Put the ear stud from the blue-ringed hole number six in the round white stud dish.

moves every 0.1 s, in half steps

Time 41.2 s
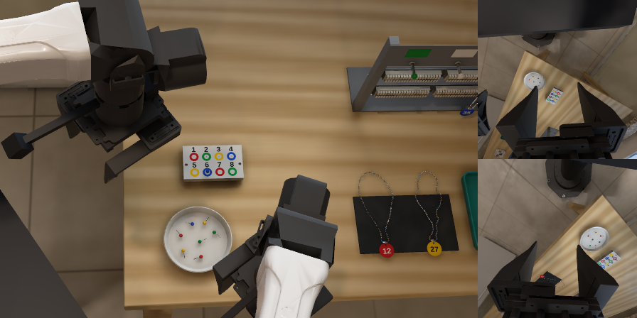C566 R525753300500600499438501579075 L474730348495600500439497579075

L500500500500500500493
L510516507
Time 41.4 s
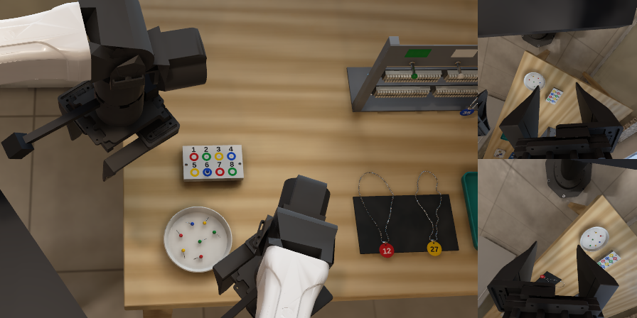C566 R525753299500600499438501579075 L474730348495600500439497579068

L527538518502500501487
L549566532504502502500
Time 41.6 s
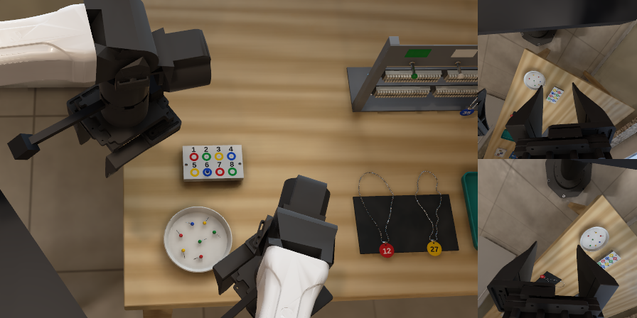C566 R525753299500600499438501579075 L477732349496600501439497580055

L566590543504500500487
L578600549505500498500
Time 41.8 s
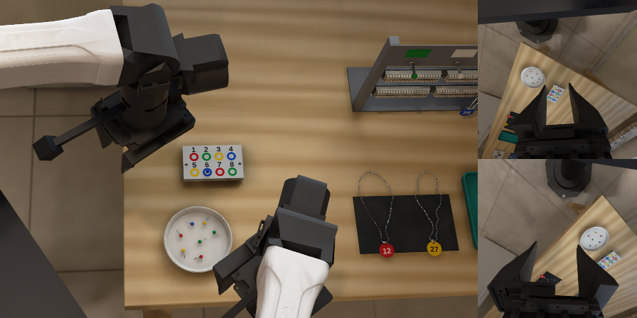C566 R525753299500600499438501579075 L482738352496600502440497580042

L586602548505500494488
L585602545505500494500
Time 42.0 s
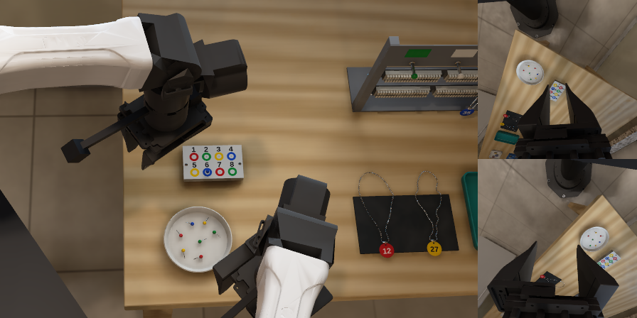C566 R525753299500600499438501579075 L491748356499600503440497580030

L584600547505500494488
L583604544505500494500
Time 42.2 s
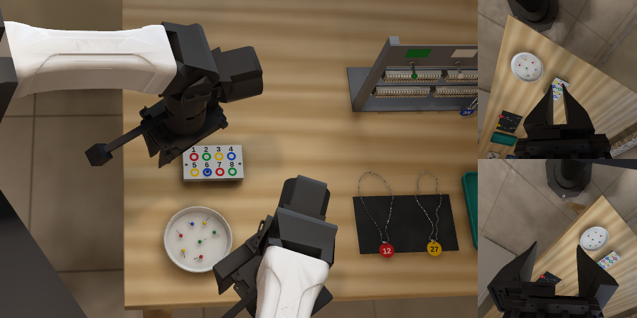C566 R525753299500600499438501579075 L498757360500600504439497580018

L582610542506500492500
L575608538505500494500
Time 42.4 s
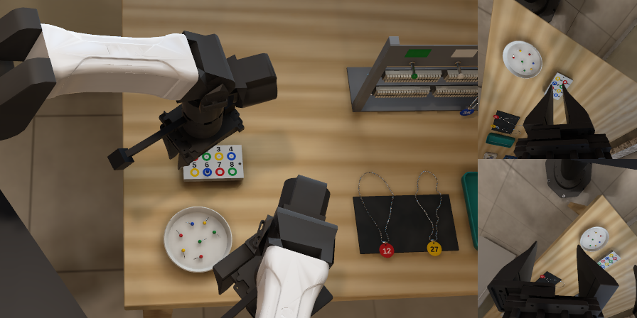C566 R525753300500600499438501579075 L503764362502600505439497579018

L565602535505500494500
L551584533
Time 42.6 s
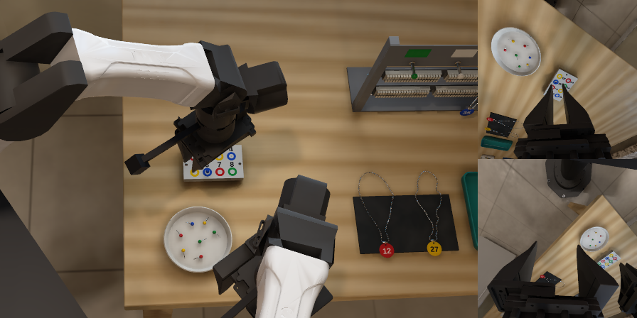C566 R525753300500600499438501579075 L510774365505600507439498579018

L536564525504500497500
L521542520
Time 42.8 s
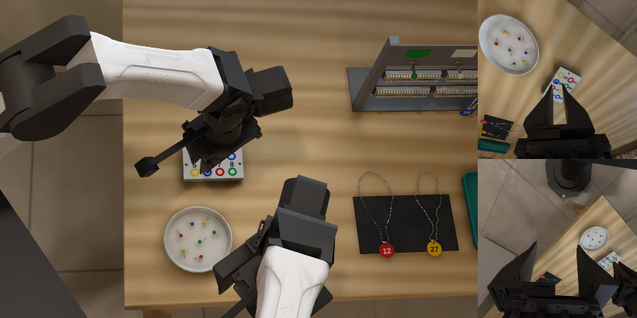C566 R525753300500600499438501579075 L513779367506600507439498579018

hold
hold
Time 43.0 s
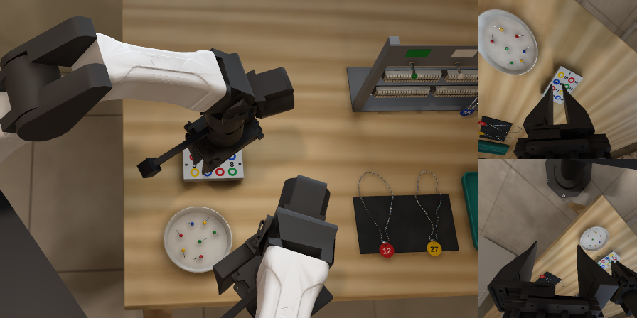C566 R525753300500600499438501579075 L513781367506600507439498579018

hold
L503526508
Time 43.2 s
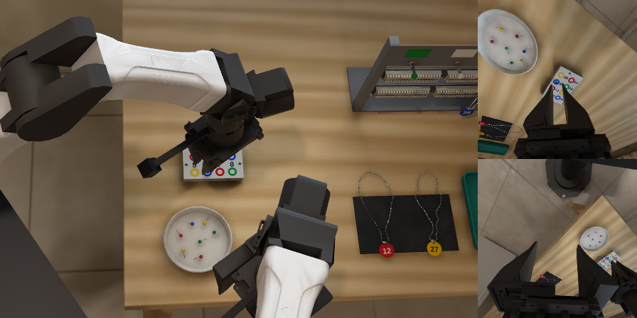C566 R525753299500600499438501579075 L513781367506600507439498579018

L502542510503500499500
L502550510
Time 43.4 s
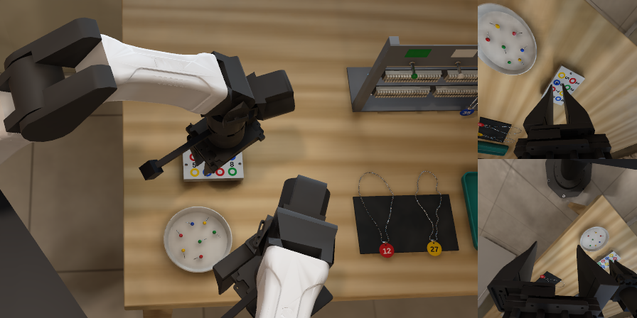C566 R525753300500600499438501579075 L514783367507599508439498579018

L498546508503500499500
L496540507
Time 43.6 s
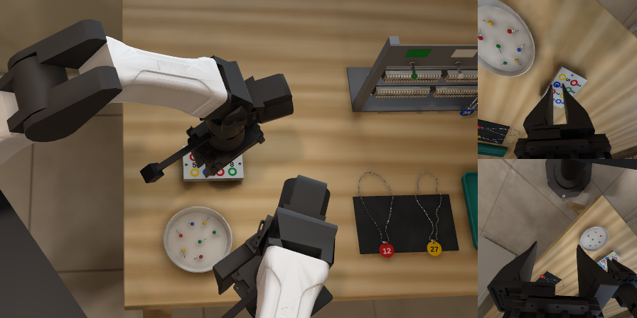C566 R525753300500600499438501579075 L515786368508599508439498579018

L498536508502500501500
L501528507502500501500
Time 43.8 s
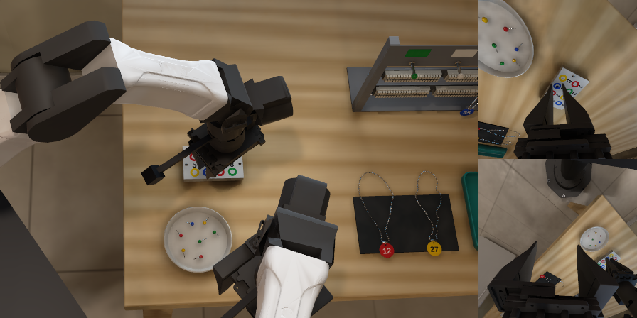C566 R525753300500600499438501579075 L516788368509599509439499579018

L504520509503500499500
hold
hold
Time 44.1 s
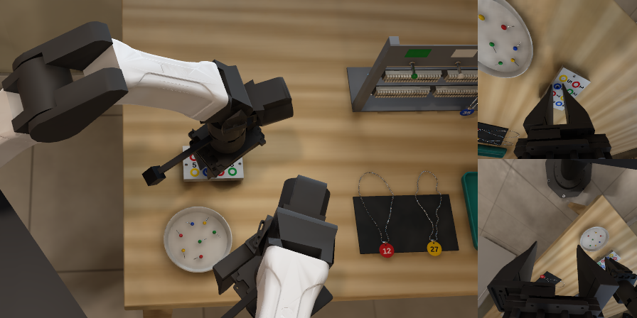C566 R525753299500600499438501579075 L516789368509599509439499579018

L501512507502500501488
hold
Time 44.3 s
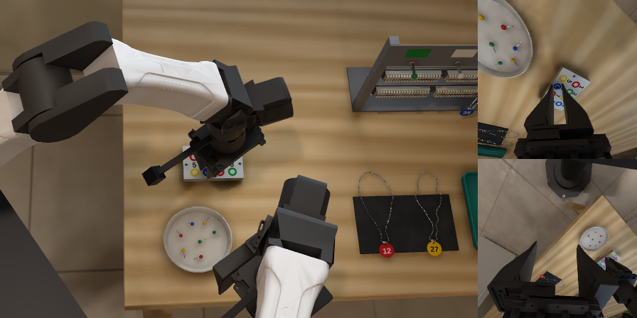C566 R525753299500600499438501579075 L516789368509599509439498579006

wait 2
L501510507
L504492506503500499500
L505474507504500497500
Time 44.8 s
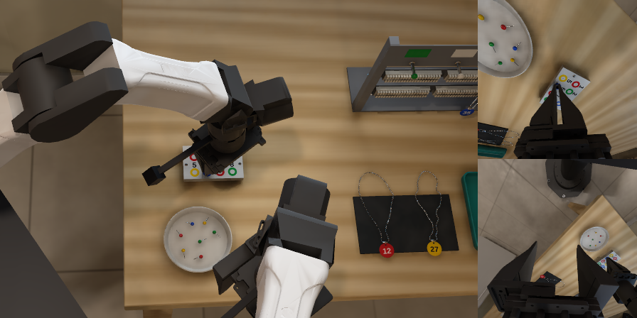C566 R525753299500600499438501579075 L516789368509599509439498579005

L505462507
L504454505502500496500
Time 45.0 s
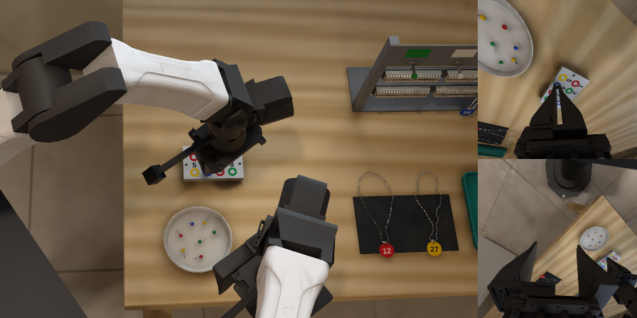C566 R525753300500600499438501579075 L516788368509599509439498579005

L501456489496500503500
L500464464493500510500
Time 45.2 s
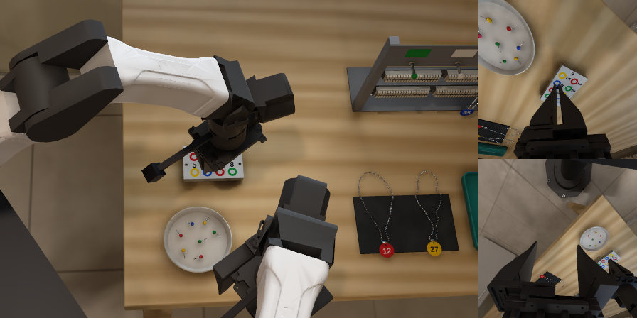C566 R525753300500600499438501579075 L515785368507599508439498579005

L505466437486498518500
L512470410482500522500
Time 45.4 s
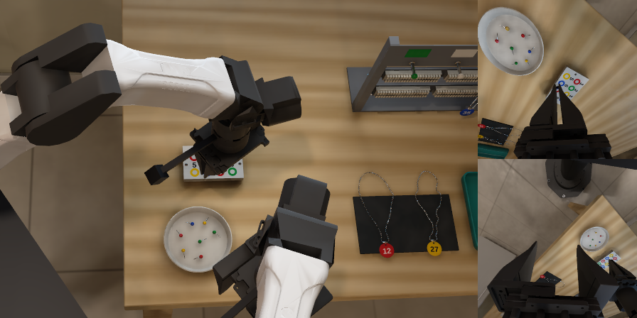C566 R525753300500600499438501579075 L516781363502600505438497579005

L514488388477500527500
L508506378476500533500
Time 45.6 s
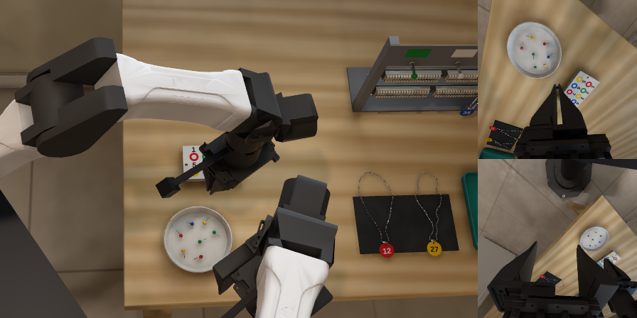C566 R525753300500600499438501579075 L518779354496600499439498579005

L504516386477500531500
L507520403481500528500
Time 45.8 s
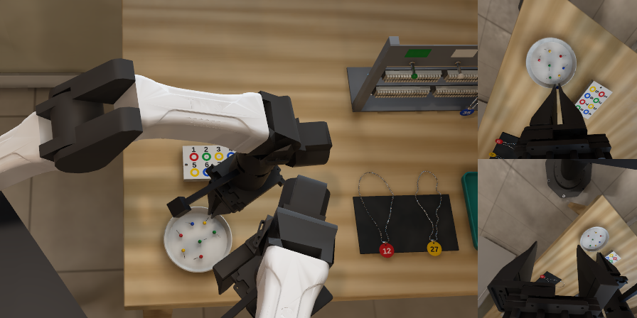C566 R525753300500600499438501579075 L518781345487599493439497579005

L507520429485500521500
L506522454490500515500
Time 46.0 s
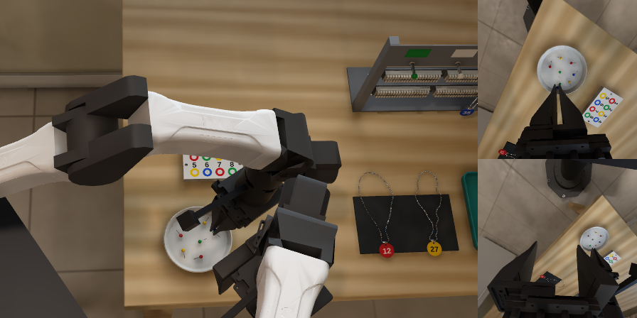C566 R525753300500600499438501579075 L519782340482598490439497579005

L501518471493500510500
L499514484
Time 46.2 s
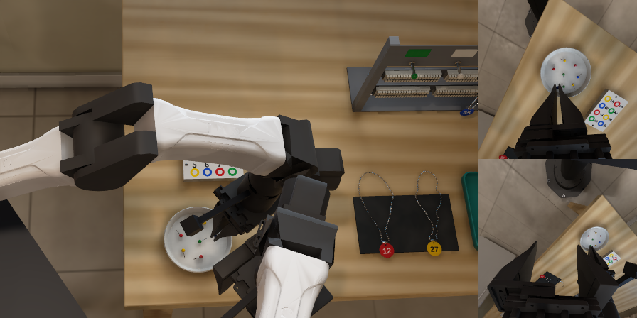C566 R525753300500600499438501579075 L519783338480597488439497579005

hold
hold
